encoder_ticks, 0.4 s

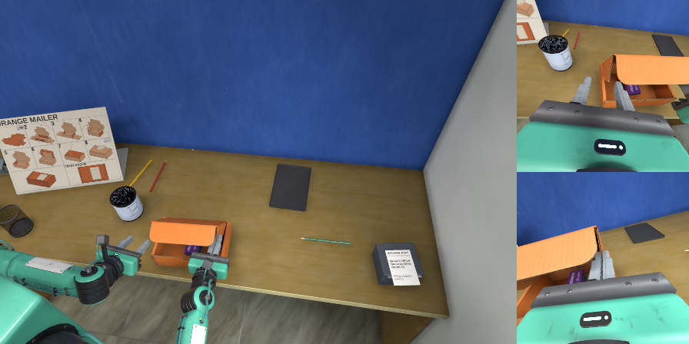R joints -12 8 -20 105 -43 -10 50, 552 -116 128, 96 24 -11, 24 -97 -5, 2. L joints 19 27 -77 124 -37 -97 79, 432 87 165, 86 16 -49, 15 -99 -5, 45. Torso joints 752. Base. Camera 107 -496 1094, 58 29 -76, 41 -91 -4
1910,2141,1821,3238,1557,1936,2618,2,2268,2359,1167,3458,1631,940,2949,45,752,0,0,2048

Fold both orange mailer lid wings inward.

1909,2137,1823,3237,1553,1938,2617,0,2377,2401,1266,3549,2043,924,2698,55,752,0,0,2048
